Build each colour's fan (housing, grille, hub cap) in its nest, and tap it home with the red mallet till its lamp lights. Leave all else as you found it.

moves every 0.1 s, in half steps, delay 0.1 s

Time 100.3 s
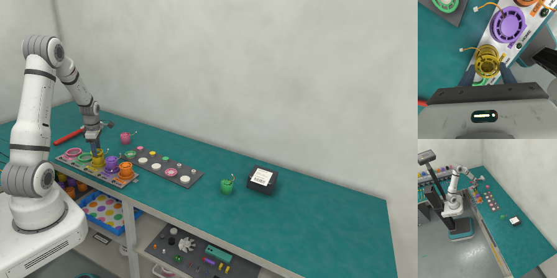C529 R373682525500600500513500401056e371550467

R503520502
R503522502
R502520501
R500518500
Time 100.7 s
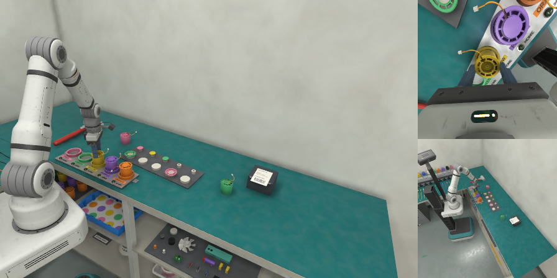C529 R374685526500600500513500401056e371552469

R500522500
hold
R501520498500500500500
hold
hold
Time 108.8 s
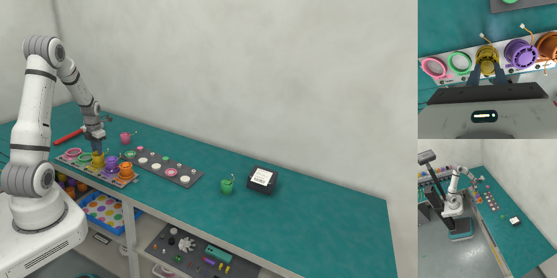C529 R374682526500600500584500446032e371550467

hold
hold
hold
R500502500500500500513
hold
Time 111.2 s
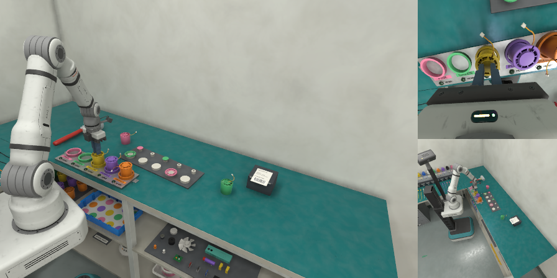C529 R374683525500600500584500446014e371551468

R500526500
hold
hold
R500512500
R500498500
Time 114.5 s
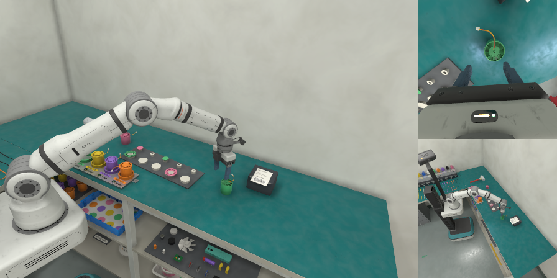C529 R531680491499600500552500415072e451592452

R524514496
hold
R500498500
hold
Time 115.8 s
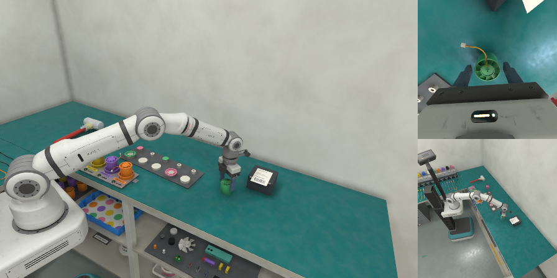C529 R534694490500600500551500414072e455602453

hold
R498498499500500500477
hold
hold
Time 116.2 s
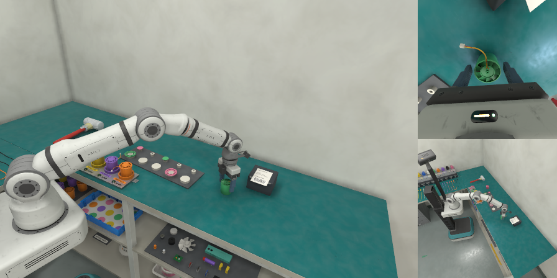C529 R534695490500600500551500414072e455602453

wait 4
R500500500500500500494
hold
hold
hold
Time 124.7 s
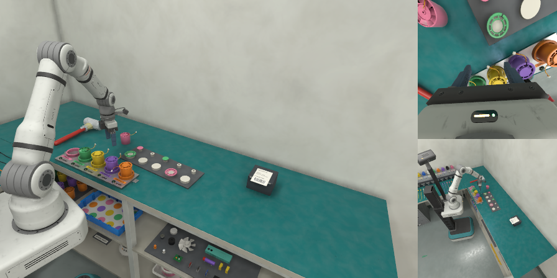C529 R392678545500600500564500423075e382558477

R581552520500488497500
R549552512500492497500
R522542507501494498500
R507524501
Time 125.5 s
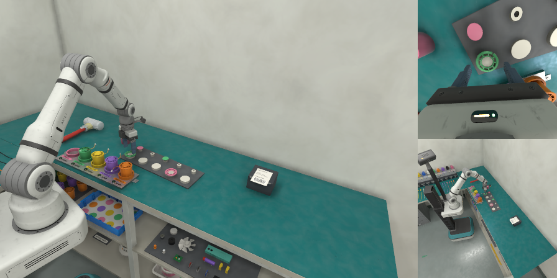C529 R407690549501600500570500429075e389566484

R499514502
R499528502499500502500
R500534500
R500528500
R500516500
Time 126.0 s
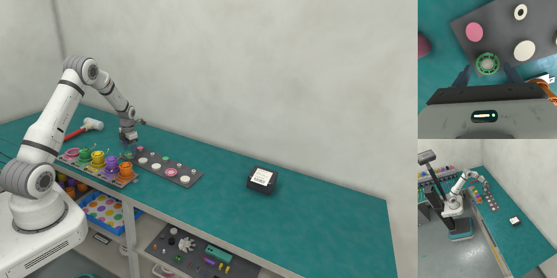C529 R407696549500600500570500429075e390569487

hold
hold
R500500500500500500460
R500500500500500500460
R500500500500500500460
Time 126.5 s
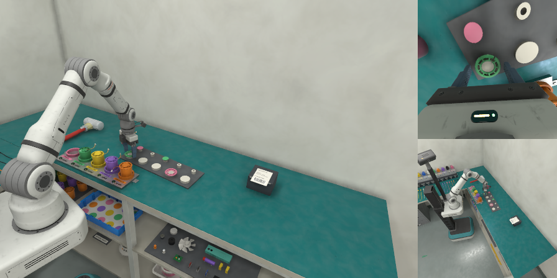C529 R407697549500600500570500429075e390570487

hold
hold
hold
hold
R498500499500500500460
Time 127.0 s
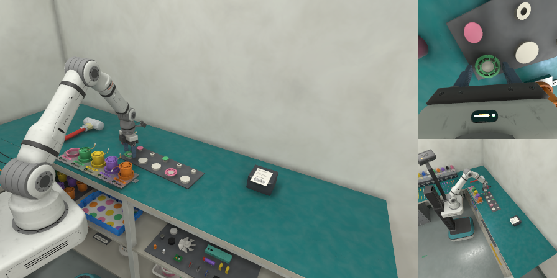C529 R407697549500600500570500429065e390570487

R498500499500500500460
R500500500500500500490
R500500500500500500490
R500500500500500500490
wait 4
R498482499
R494462498500498500500
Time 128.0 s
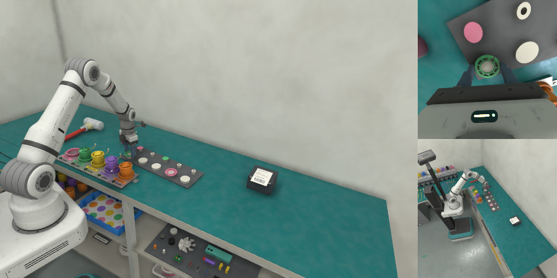C529 R407696549500600500570500429060e390569487

R475440493500492500500
R450428486500486500500
R419428480500482500500
R398436475500480500500
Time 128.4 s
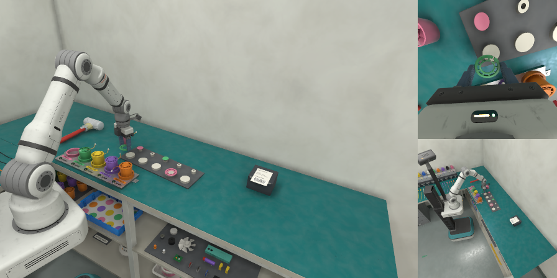C529 R397683547500600500576500435060e383560479

R385450472499480502500
R381460471499480502500
R378476469499480502500
R379490470500480500500
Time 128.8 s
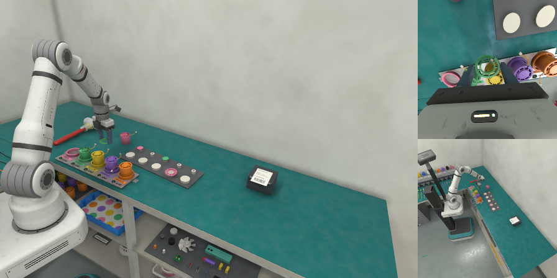C529 R373674541500600500584500446060e371553471

R391510474500482500500
R410528479499484502500
R443538486499488502500
R472538494
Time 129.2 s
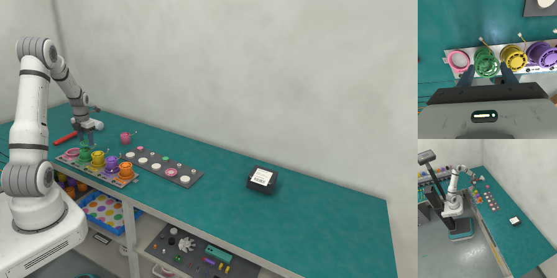C529 R355678536500600500590500456060e363552470

R491524498500498500500
R497508500500498500500
hold
hold
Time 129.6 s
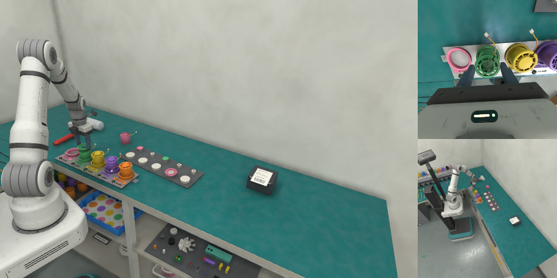C529 R353682536500600500591500458060e361554473

hold
R501508498
R502518497502502501500
R501522498
R500520500
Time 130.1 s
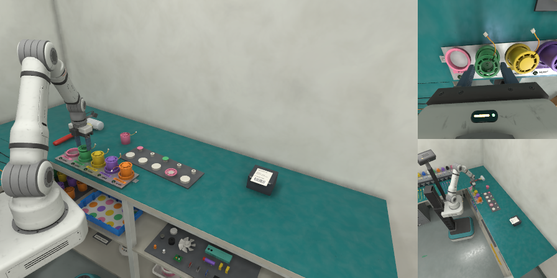C529 R353684536500600500590500457060e361555474

R500518500
R500522500
hold
R500520500
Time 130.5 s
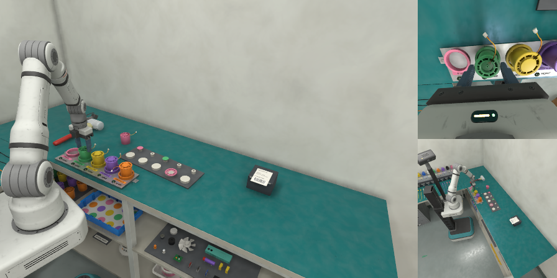C529 R353685536500600501590501457060e361556475

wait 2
R500510500
R500502500
R500500500
R500500500500500500514
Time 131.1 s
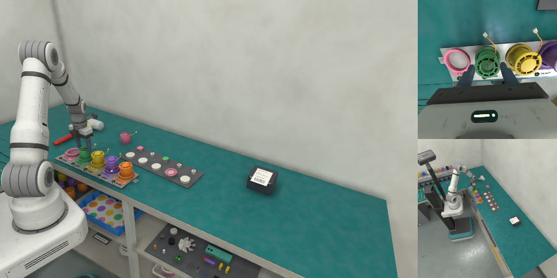C529 R353685536500600500590500457060e361556475

hold
hold
hold
hold
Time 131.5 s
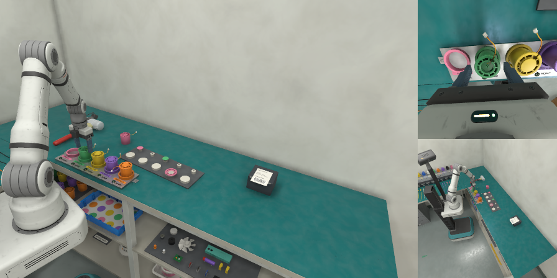C529 R353685536500600500590500457074e361556475

hold
R500482500
R503464500
R513454500
R530460500
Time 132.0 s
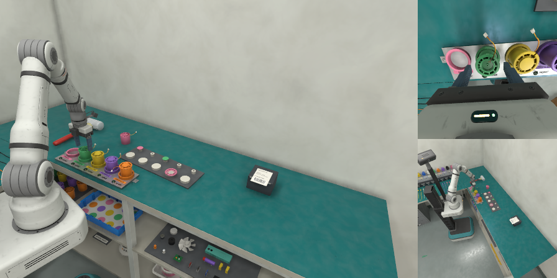C529 R354681536500600501590500457074e362553471

R565472505
R599482506500500500471
R625492508
R635498508
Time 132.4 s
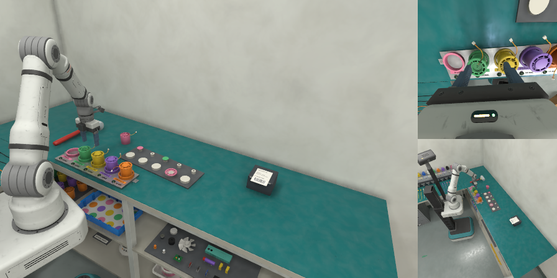C529 R369675537499600501590501457073e371551469

R639506509498500499500
R639508509
R639512509
R638514508
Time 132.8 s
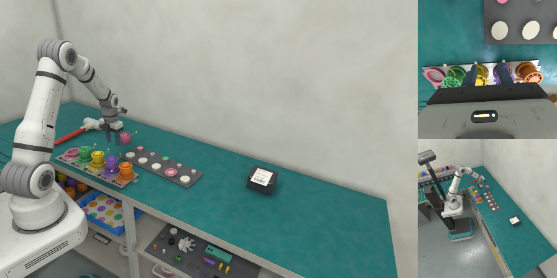C529 R397676538499600500590501457045e384555472

R638516511
R638518511
R637522510
R635526508
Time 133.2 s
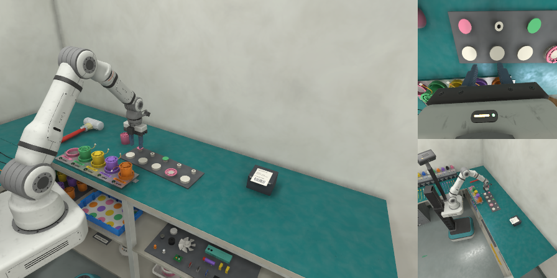C529 R422679540499600500590501457045e395560475

R627532509
R614534510
R582534505
R550532504
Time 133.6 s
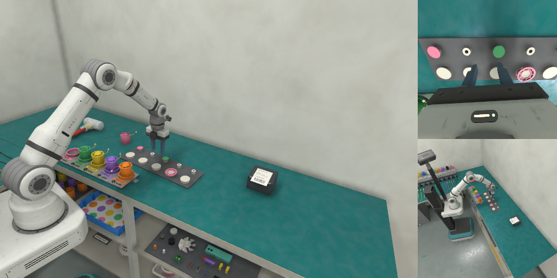C529 R449686542499600500590501457045e410570479

R522520502
hold
hold
hold
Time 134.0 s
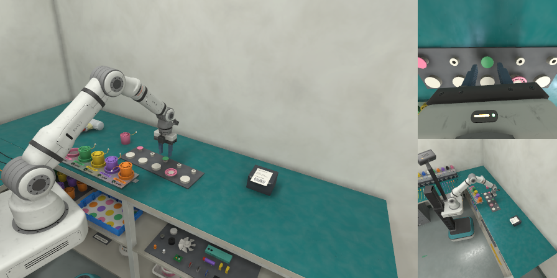C529 R456690542500600500590500457045e414575480

hold
hold
R498514499
R498528499
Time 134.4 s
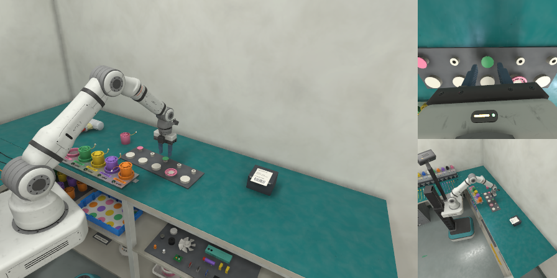C529 R456690542500600500590500457045e414575480

R498532499
R500526500
hold
R500506500
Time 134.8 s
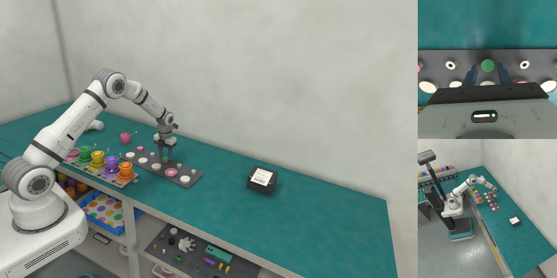C529 R455696542500600500590500457045e415578482

hold
R498500499500500500460
R500500500500500500460
R500498500500500500460
R500498500500500500460
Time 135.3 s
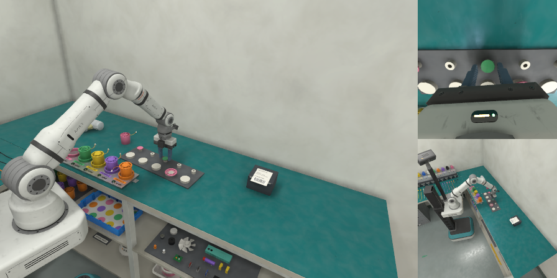C529 R455696542500600500590500457039e415578482

R500498500500500500466
R500500500
hold
hold
hold
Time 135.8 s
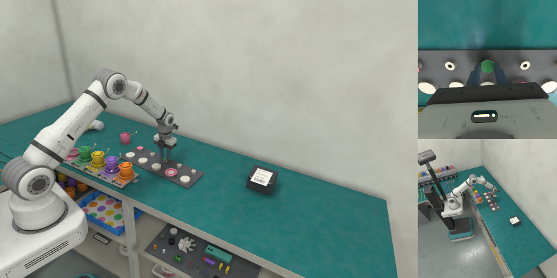C529 R455696542500600500590500457032e415578482

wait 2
R500482500
R497464500
R484454498
R462456496
R430458496
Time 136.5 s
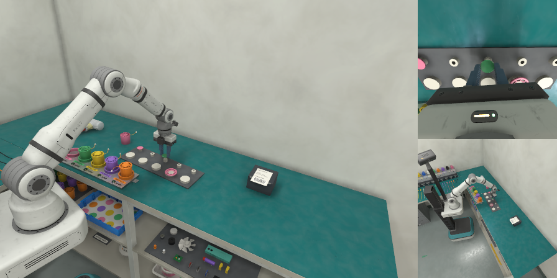C529 R453689542500600500590500457032e412573479

R399460493
R378466491
R369470490
R366476490
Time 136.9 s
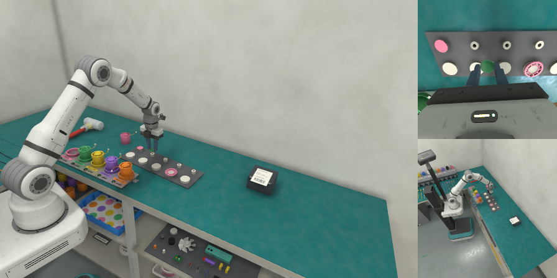C529 R436682541500600500590500457032e402564477

R365478492
R363482490
R363484490
R363486490
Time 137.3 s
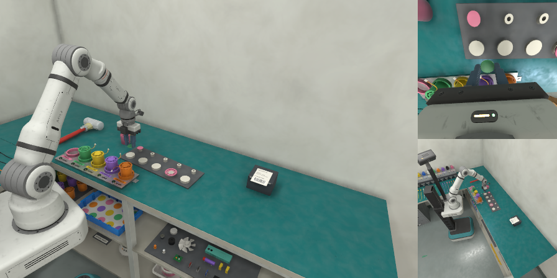C529 R408678539500600500590500457032e387556473

R365488492
R363492490
R365496492
R372504492
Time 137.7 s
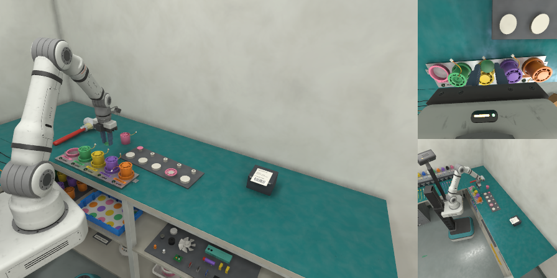C529 R380675537500600500590500457032e374552470

R386508493
R415516495
R447520497
R476516499
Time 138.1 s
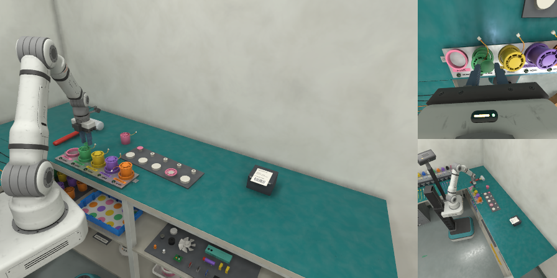C529 R356677536500600500590500457032e363552470

hold
hold
hold
hold
R500512500
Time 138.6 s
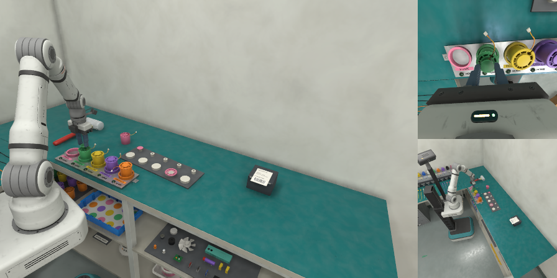C529 R353679535500600500590500457032e362553471

R500522500
R500524500
R500518500
R501510498
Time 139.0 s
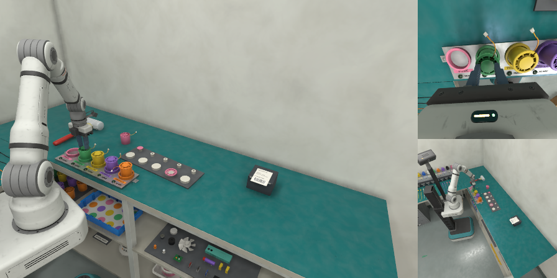C529 R353683535500600500590500457032e361555473

hold
hold
R500502500500500500513
hold
hold
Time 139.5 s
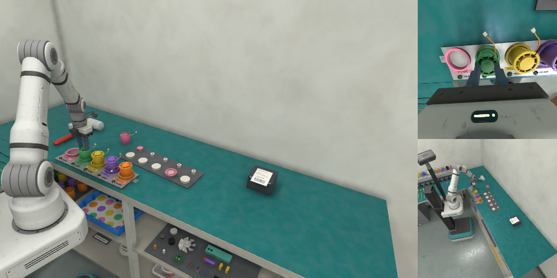C529 R353684535500600500590500457032e361555474

hold
hold
hold
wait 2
R500492500
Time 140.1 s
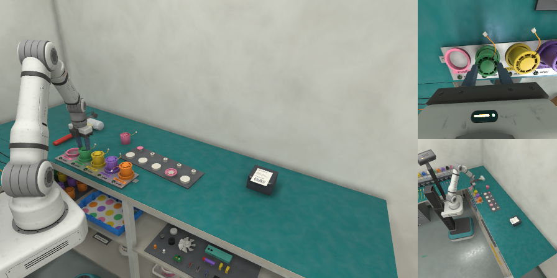C529 R353684535500600500590500457045e361555474

R500484500501500498469
hold
hold
R502500501
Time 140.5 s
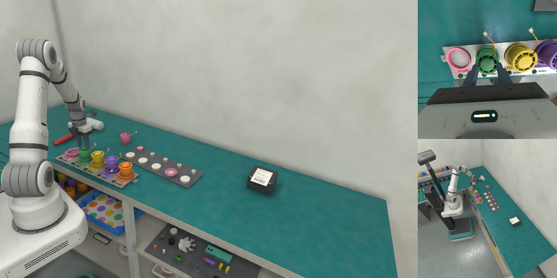C529 R353682535500600500590500457033e361554472

hold
hold
hold
hold
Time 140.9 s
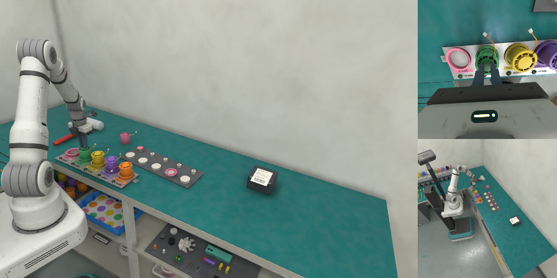C529 R353682536500600500590500457014e361554472

hold
R500506500
R500514500
R500518500
R498518499
R501522498
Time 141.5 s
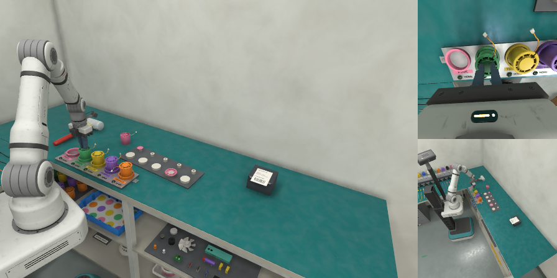C529 R353683536500600501590500457014e361555473

R501526498
hold
hold
R501512498
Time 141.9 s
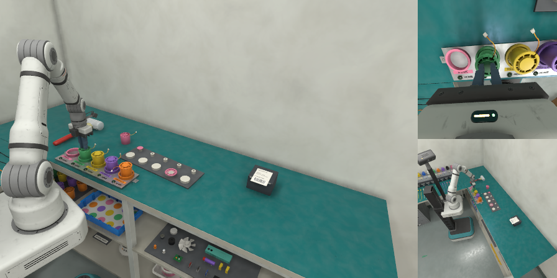C529 R353683536500600501590500457014e361555474

R501498498
R503484502498504499500
R508468509500506500500
R521456532500512500500
